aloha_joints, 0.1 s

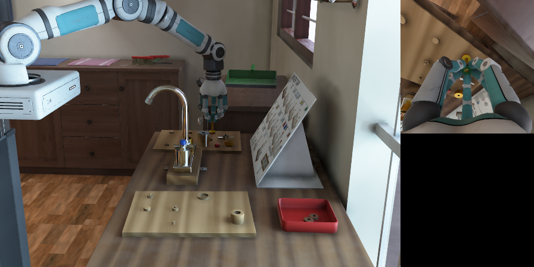R joints -43 67 54 0 59 60, 582 483 876, 0 0 -100, 96 -29 0, 17, tips 0 -18 147, 16 -5 147, 10 12 146, -10 13 147, -17 -5 147. Torso joints 737. Base. Camera 678 -1242 1352, -8 95 -30, 100 8 0
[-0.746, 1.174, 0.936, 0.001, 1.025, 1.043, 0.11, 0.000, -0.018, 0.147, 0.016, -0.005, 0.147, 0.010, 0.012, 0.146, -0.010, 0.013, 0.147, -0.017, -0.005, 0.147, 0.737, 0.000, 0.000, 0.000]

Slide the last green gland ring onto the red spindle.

[-0.745, 1.214, 0.918, 0.001, 1.004, 1.042, 0.02, 0.000, -0.010, 0.143, 0.004, -0.004, 0.141, 0.004, 0.007, 0.142, -0.003, 0.005, 0.141, -0.007, -0.005, 0.142, 0.736, 0.000, 0.000, 0.000]
